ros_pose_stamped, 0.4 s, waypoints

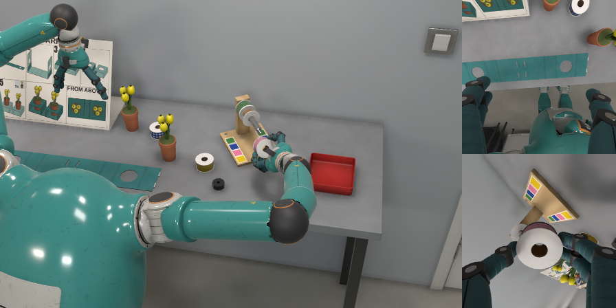R 506 -365 124, 71 58 -40, -67 36 -65, 49, tips 0 -34 145, 12 33 146, -12 32 146. L 408 163 289, 0 0 -100, 0 -100 0, 126, tips 0 75 145, 12 -74 147, -12 -74 147. Base. Camera -768 -719 1272, 70 25 -66, 32 -95 -2
right_pose: {position: {x: 0.5064, y: -0.3650, z: 0.1239}, orientation: {x: -0.563, y: 0.618, z: -0.029, w: 0.547}}
right_gripper: {position: 0.0494}
right_thumb: {thumb_x: 0.0000, thumb_y: -0.0338, thumb_z: 0.1454}
right_index: {index_x: 0.0115, index_y: 0.0334, index_z: 0.1464}
right_middle: {middle_x: -0.0115, middle_y: 0.0320, middle_z: 0.1464}
left_pose: {position: {x: 0.4079, y: 0.1633, z: 0.2891}, orientation: {x: -1.000, y: 0.000, z: 0.000, w: 0.000}}
left_gripper: {position: 0.1261}
left_thumb: {thumb_x: 0.0000, thumb_y: 0.0751, thumb_z: 0.1454}
left_index: {index_x: 0.0115, index_y: -0.0741, index_z: 0.1465}
left_middle: {middle_x: -0.0115, middle_y: -0.0741, middle_z: 0.1465}
base: {forward: 0.0000, left: 0.0000, turn_left: 0.000}

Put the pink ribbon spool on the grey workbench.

right_pose: {position: {x: 0.4975, y: -0.3598, z: 0.1184}, orientation: {x: -0.605, y: 0.665, z: -0.021, w: 0.438}}
right_gripper: {position: 0.0346}
right_thumb: {thumb_x: 0.0000, thumb_y: -0.0207, thumb_z: 0.1427}
right_index: {index_x: 0.0115, index_y: 0.0228, index_z: 0.1444}
right_middle: {middle_x: -0.0115, middle_y: 0.0221, middle_z: 0.1445}
left_pose: {position: {x: 0.4079, y: 0.1634, z: 0.2890}, orientation: {x: -1.000, y: 0.000, z: 0.000, w: 0.000}}
base: {forward: -0.0001, left: -0.0001, turn_left: 0.000}
